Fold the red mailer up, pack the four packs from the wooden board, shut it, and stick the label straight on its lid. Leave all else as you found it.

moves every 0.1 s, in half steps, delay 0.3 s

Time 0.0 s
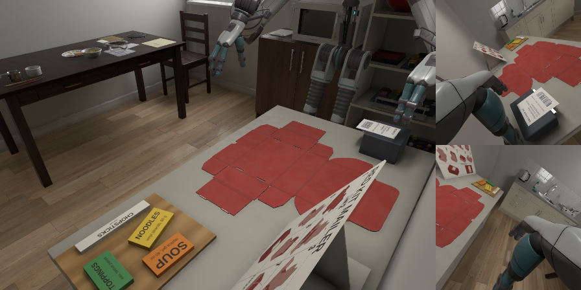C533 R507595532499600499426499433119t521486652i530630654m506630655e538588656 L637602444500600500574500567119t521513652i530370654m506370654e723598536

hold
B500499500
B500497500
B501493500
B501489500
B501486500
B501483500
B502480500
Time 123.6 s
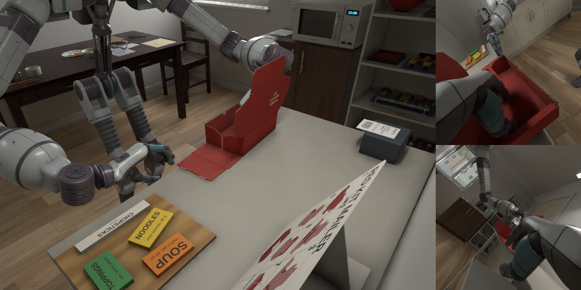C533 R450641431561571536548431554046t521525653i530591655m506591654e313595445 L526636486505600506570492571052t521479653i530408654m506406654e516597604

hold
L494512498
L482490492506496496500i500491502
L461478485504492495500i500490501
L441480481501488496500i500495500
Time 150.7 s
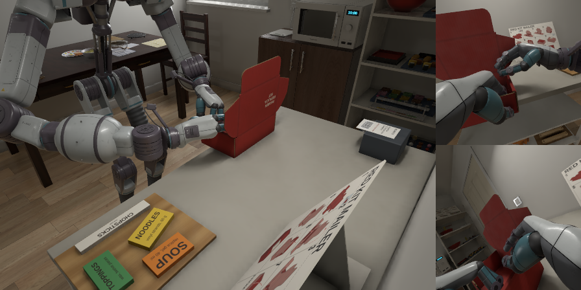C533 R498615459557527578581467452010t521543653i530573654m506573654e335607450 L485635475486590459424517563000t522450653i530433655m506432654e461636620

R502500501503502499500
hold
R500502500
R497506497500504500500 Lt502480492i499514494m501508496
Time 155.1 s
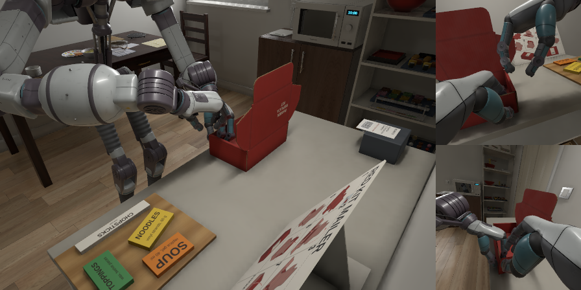C533 R487609444501590543593483532027t521534653i530581654m506582655e351569423 L493635457487590459424517563000t523450653i530432655m506432654e465635602

R499498491476482509500 Lt500506500i500494500m500494500
Lt499511500i500490499m500491500
R498502499 Lt499512500i500489499m500489500
Lt499511500i499490500m500490500
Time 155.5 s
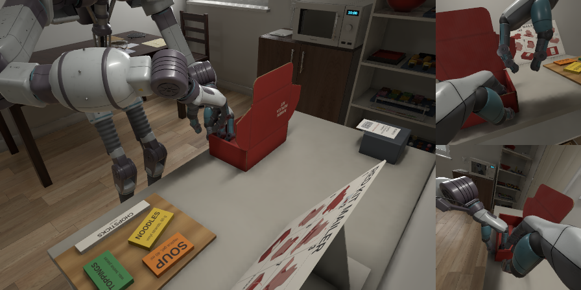C533 R486609441489597522587499549027t521534653i530581654m506582655e359562421 L493635457487590459424517563002t523452653i531430655m505430654e465635602

Li499494500
hold
hold
hold
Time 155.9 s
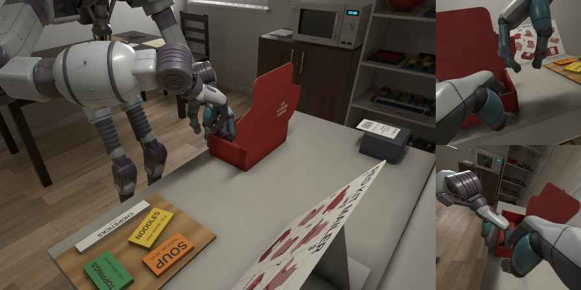C533 R485609440486598516585504552027t521534653i530581654m506582655e360560420 L493635457487590459424517563026t522464653i530418654m505419654e465635602

hold
R497500503
hold
hold
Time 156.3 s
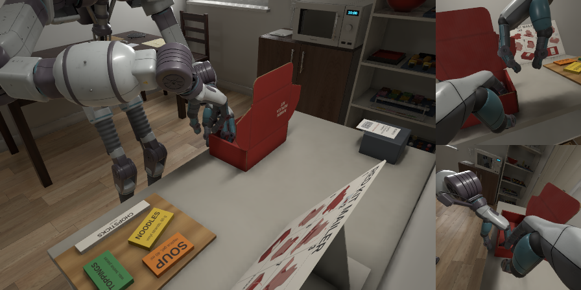C533 R485609440486598516585504552027t521534653i530581654m506582655e360560420 L493635457487590459424517563032t521468653i530416654m505416654e465635602

hold
R481506460499492497500t501497500i500503500m500503500 L513468513
R465514419497484495500t501494500i500507500m500506500 L524434525e535486503
R452518394496478492500t500491500i500510500m500509500 L530412531e546480502
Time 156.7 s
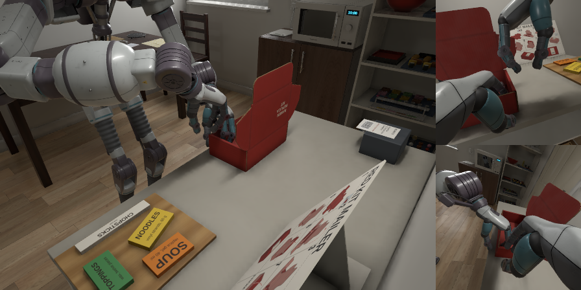C533 R485609440486598516585504552027t521534653i530581654m506582655e360560420 L493635457487590459424517563032t521468653i530416654m505416654e465635602

R454522397496476492500t500489500i500511500m500510500 L527414532t500502500i500499500m501498500e544480500
R453520398496474492500t500488500i500511500m500511500 L526412531t500506500i500495500m501495500e542480495
R454518401494472492500t500488500i500511500m500511500 L525412533t500509500i500492500m500492500e542478493
R455518399494472494500t500488500i500511500m500511500 L534426545t500511500i500489500m500490500e541478509
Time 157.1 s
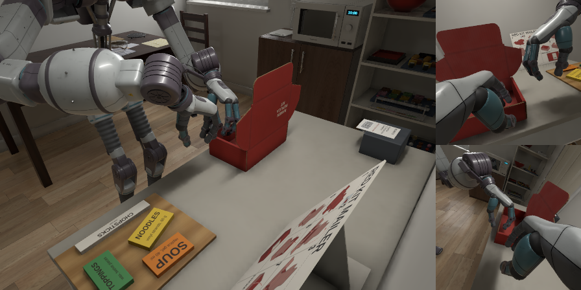C533 R478612424488599513579501561041t521528653i530589654m506589655e357560420 L497622462487590459424517563032t521468653i530415654m505415654e470633603

R455520399494472494500t500489500i500511500m500511500 L548446558t500510500i500490500m500490500e542478533
R455520399494472494500t500489500i500511500m500511500 L566472568503504499500e547476555
R455518399494472494500t500489500i500511500m500512500 L578490570506510496500m500497500
R455518399494472494500t500488500i500511500m500511500 L582500565513518492500
